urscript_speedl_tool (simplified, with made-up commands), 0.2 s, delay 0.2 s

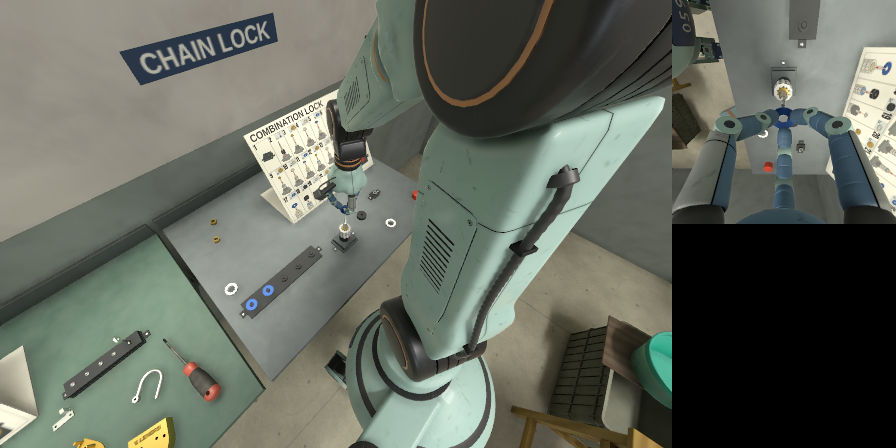R 27 489 407, 1 100 0, -27 0 96, 16, tips 0 -16 146, 15 9 146, -13 9 147. Base. Camera 672, 0 82 58, 100 0 0

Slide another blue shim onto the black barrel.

speedl(in_tool([0.001, -0.001, 0.111, 0.00, 0.00, 0.07]), a=5)
rq_move(252)
set_thumb([0.000, 0.000, 0.000])
set_index([0.000, 0.000, 0.000])
set_middle([0.000, 0.000, 0.000])
set_base([0.000, 0.000, 0.00])
